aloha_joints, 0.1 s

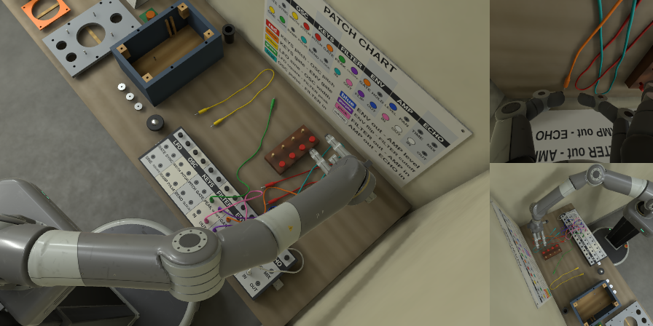R joints 58 78 50 57 147 -51 93, 751 -414 57, 39 3 -92, 12 99 8, 21, tips 0 -23 158, 30 125 157, 0 21 160, -30 125 157. Torso joints 876. Base. Camera 311 -425 1184, 23 22 -95, 66 -75 -2
[1.006, 1.367, 0.872, 0.992, 2.570, -0.882, 1.615, 0.14, 0.000, -0.023, 0.158, 0.030, 0.125, 0.157, 0.000, 0.021, 0.160, -0.030, 0.125, 0.157, 0.876, 0.000, 0.000, 0.000]

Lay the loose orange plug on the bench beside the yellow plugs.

[1.005, 1.383, 0.885, 0.982, 2.543, -0.884, 1.638, 0.14, 0.000, -0.023, 0.158, 0.030, 0.124, 0.157, 0.000, 0.021, 0.160, -0.030, 0.124, 0.157, 0.876, 0.000, 0.000, 0.000]
